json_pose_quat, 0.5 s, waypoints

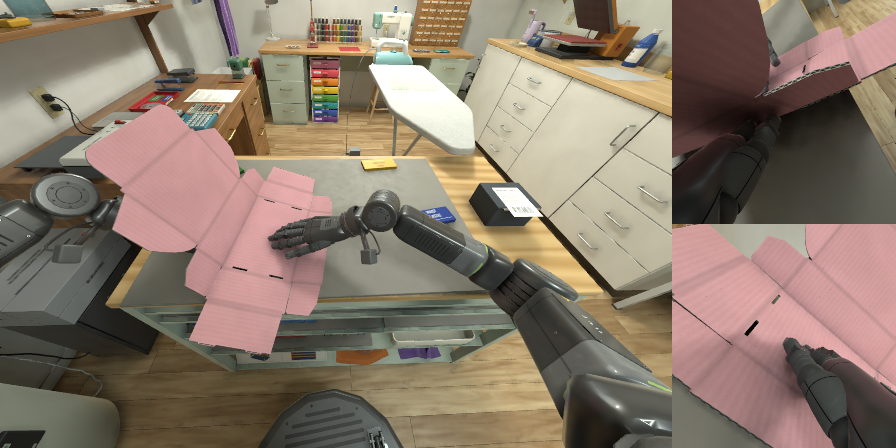R 481 -16 -10, 7 22 -97, 23 95 23, 30, tips 55 104 74, 26 142 98, 5 156 98, -18 143 98, -39 121 88. L 490 260 26, 0 1 -100, -17 99 1, 24, tips 51 -106 73, 26 -139 100, 5 -152 103, -18 -145 97, -39 -121 88. Base. Head -9 39. Camera 154 -11 468, 66 -12 -74, -16 -99 3
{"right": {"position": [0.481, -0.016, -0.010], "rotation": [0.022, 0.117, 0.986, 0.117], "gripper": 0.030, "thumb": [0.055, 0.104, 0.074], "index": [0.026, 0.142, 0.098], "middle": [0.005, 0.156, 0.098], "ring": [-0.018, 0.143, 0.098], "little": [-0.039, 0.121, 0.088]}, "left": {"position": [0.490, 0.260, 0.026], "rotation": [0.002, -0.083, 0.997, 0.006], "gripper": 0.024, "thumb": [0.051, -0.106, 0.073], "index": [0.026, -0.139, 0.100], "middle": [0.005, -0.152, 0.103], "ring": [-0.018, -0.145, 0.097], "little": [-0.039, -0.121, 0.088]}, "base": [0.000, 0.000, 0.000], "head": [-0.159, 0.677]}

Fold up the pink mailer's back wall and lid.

{"right": {"position": [0.478, -0.014, -0.026], "rotation": [0.007, 0.112, 0.991, 0.068], "gripper": 0.015, "index": [0.029, 0.141, 0.097], "middle": [0.003, 0.145, 0.110], "ring": [-0.016, 0.140, 0.102], "little": [-0.040, 0.123, 0.085]}, "left": {"position": [0.489, 0.259, 0.035], "rotation": [0.002, -0.078, 0.997, 0.002], "gripper": 0.037, "thumb": [0.052, -0.105, 0.074], "index": [0.035, -0.155, 0.078], "middle": [0.005, -0.159, 0.090], "ring": [-0.018, -0.144, 0.098], "little": [-0.040, -0.123, 0.085]}}
